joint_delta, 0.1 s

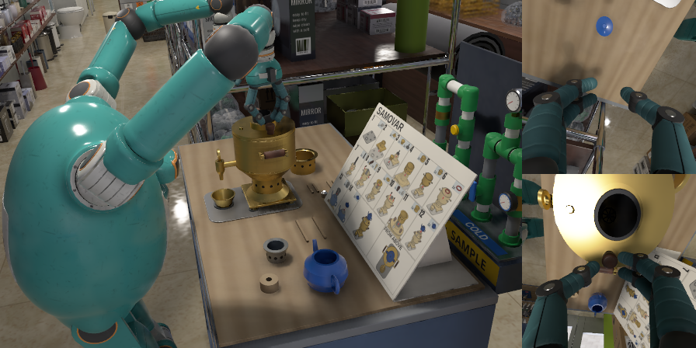R joints 138 49 -100 92 129 -84 57, 427 -51 275, 5 0 -100, 99 11 5, 23, tips 0 -21 145, 12 19 147, -12 19 147. L joints 125 80 -93 95 -63 99 -131, 442 297 272, 0 0 -100, -99 -15 0, 30, tips 0 24 146, 12 -23 147, -12 -23 146. Torso joints 477. Base. Camera -4 -1137 727, 31 83 -46, 92 -38 -7

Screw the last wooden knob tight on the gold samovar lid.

R490500498515490516509492t500504501i500494500m500495500 L500500500501500500500501t500500500i500500500m500500500 B500500500
